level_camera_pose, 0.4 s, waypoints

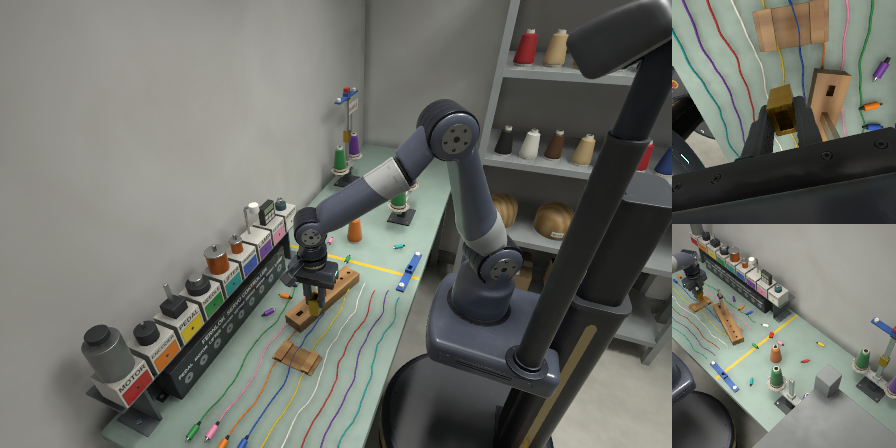R -67 673 639, 0 100 0, -95 0 32, 24. Base. Camera 830, -1 57 82, 100 2 0
R483668410500600500405500532024 B500500500

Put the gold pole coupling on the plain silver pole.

R504656439500600501406500533000
